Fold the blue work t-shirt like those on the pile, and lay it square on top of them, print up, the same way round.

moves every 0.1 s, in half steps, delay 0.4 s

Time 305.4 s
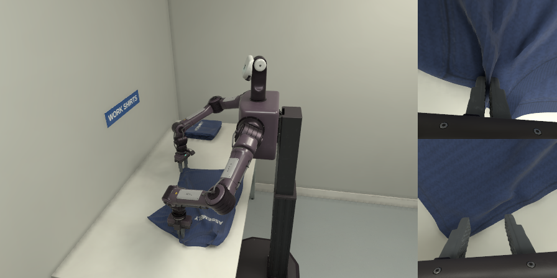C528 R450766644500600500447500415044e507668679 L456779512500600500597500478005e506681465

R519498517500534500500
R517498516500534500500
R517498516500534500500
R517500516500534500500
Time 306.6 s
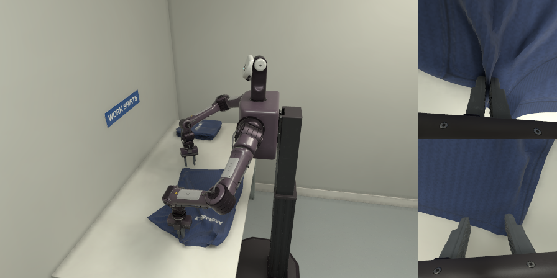C528 R460765654500600500402500478044e519670689 L456779512500600500597500478005e506681465

R509504509500522500500
R509502509500520500500
R509502509500516500500
R508502508500514500500
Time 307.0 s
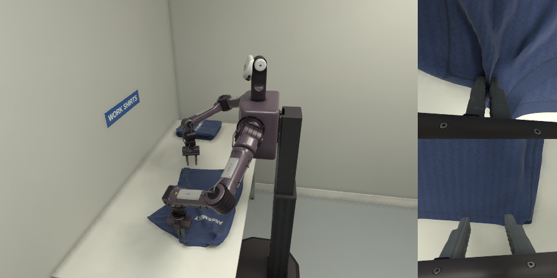C528 R462766657500600500400500499044e522671691 L456779512500600500597500478005e506681465

hold
hold
hold
hold
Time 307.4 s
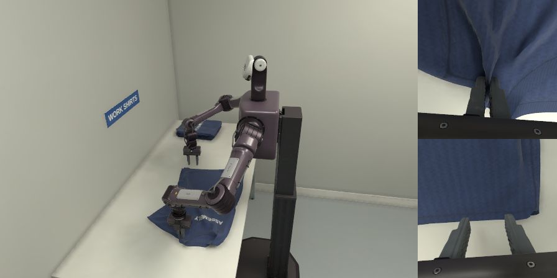C528 R464766659500600500401500513044e524671692 L456779512500600500597500478005e506681465

hold
R503500499
R503500497
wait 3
R502504501
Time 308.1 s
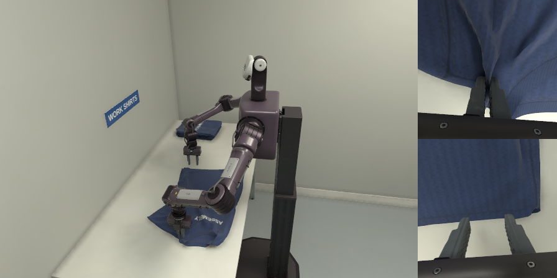C528 R464767659500600500401500515044e525672692 L456779512500600500597500478005e506681465

R500512500
R500516500
R499518502
R499520502
R502522501
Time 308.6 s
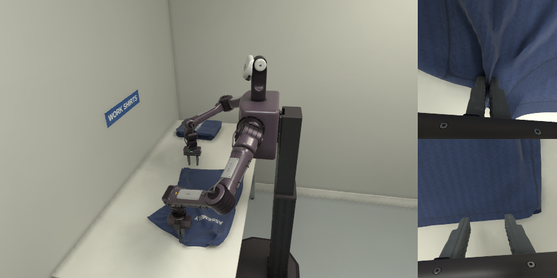C528 R464768659500600500401500515044e525672692 L456779512500600500597500478005e506681465

R502522501499498502500
R500520500
R500516500
R500514500
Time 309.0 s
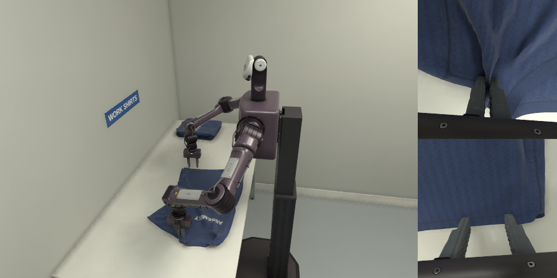C528 R464772659501600500401501515044e524674691 L456779512500600500597500478005e506681465

R502514501
R502514501
R502508501
hold
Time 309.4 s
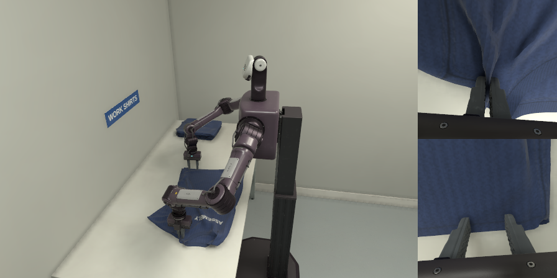C528 R464776659500600500401500514044e524675690 L456779512500600500597500478005e506681465

hold
R502502501501500498497
hold
hold
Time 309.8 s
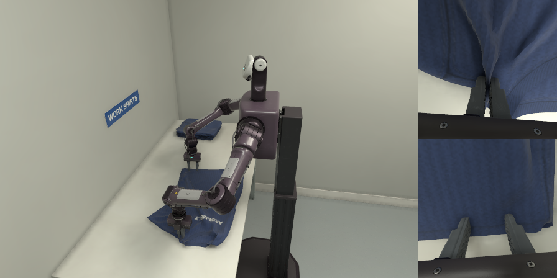C528 R464779659500600500401500514044e524676689 L456779512500600500597500478005e506681465

R504502502500500500496
hold
R504502502500500500497
hold
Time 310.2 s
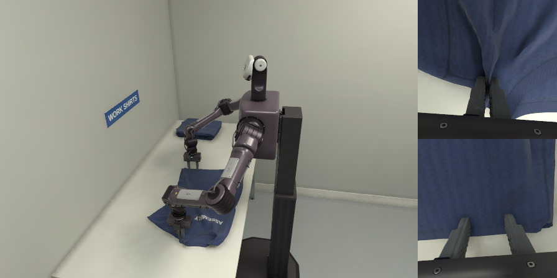C528 R464779659500600500401500514044e523677689 L456779512500600500597500478005e506681465

R504502502500500500497
hold
R504502502501500498497
hold
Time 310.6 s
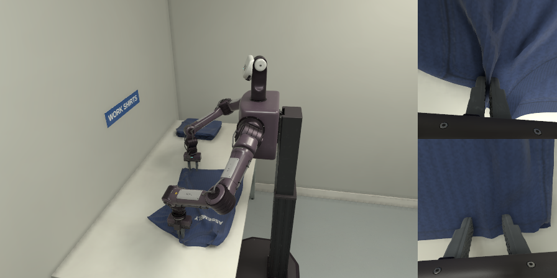C528 R463779659500600500401500514038e523676689 L456779512500600500597500478005e506681465

R504502502500500500497
hold
R504502500501500498497
hold
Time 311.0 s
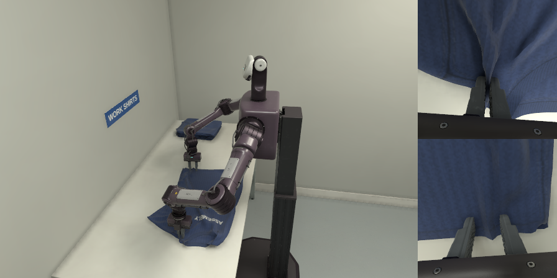C528 R463779659500600500401500514032e523676689 L456779512500600500597500478005e506681465

R502502501500500500497
hold
R504502502500500500497
hold
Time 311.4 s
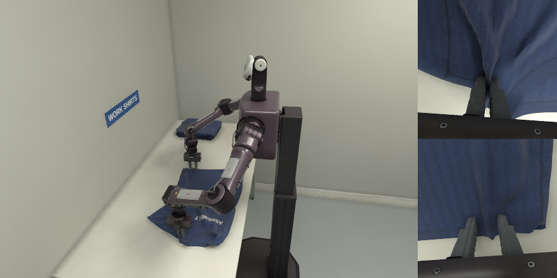C528 R464779659500600500401500514026e523677689 L456779512500600500597500478005e506681465

R504502502501500498497
hold
R504502502500500500497
hold
